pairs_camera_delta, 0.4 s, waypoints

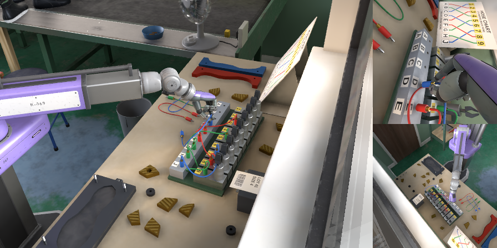R 85 -20 1461, 33 90 29, 76 -43 49, 0, tips 14 46 121, 15 64 122, 6 36 77, -8 29 65, -17 31 58. Base. Camera 962, -4 -79 -61

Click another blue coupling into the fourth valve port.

position x=+0 y=+12 z=+7 rotation rx=-0.2 ry=-0.4 rz=+0.5 grip=+1 thumb thumb_x=+2 thumb_y=+8 thumb_z=-2 index index_x=+1 index_y=-7 index_z=-1 middle middle_x=+1 middle_y=-2 middle_z=+1 ring ring_x=+0 ring_y=+0 ring_z=+4 little little_x=+1 little_y=+1 little_z=+6 | base forward=+0 left=+0 turn_left=+0.0
